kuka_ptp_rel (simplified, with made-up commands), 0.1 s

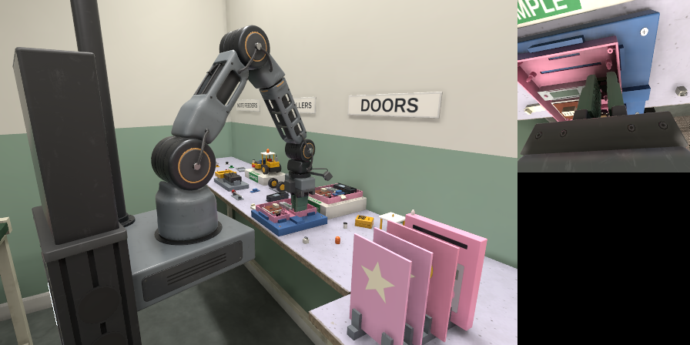R joints 0 29 120 1 31 11, 448 -2 51, 0 1 -100, -21 -98 -1, 13. Torso joints 491. Base. Camera -227 -613 385, 62 75 -23, 77 -64 -2

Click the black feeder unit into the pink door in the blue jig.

PTP_REL {A1 -0.01, A2 -0.37, A3 0.03, A4 -0.02, A5 0.34, A6 0.02}
